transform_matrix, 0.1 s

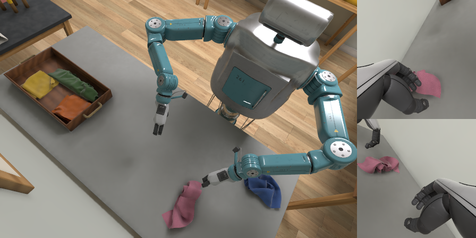R 538 -210 980, 11 4 -99, 93 36 12, 32, tips 15 23 124, 21 71 125, 4 71 125. L 572 112 913, 0 0 -100, -82 57 0, 32, tips 15 -24 125, 21 -71 126, 4 -70 125. Base. Camera 859 8 1792, -45 -19 -87, -58 80 12
right matrix: -0.364 0.925 0.109 0.538 0.931 0.361 0.042 -0.210 -0.001 0.117 -0.993 0.980; gripper: 0.032; thumb: 0.015 0.023 0.124; index: 0.021 0.071 0.125; middle: 0.004 0.071 0.125
left matrix: -0.574 -0.819 -0.004 0.572 -0.819 0.574 0.002 0.112 0.001 0.005 -1.000 0.913; gripper: 0.032; thumb: 0.015 -0.024 0.125; index: 0.021 -0.071 0.126; middle: 0.004 -0.070 0.125
base: 0.000 0.000 0.000

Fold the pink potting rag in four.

right matrix: -0.364 0.925 0.109 0.538 0.931 0.362 0.043 -0.210 0.000 0.117 -0.993 0.980
left matrix: -0.573 -0.820 0.003 0.590 -0.820 0.573 0.001 0.096 -0.002 -0.002 -1.000 0.889
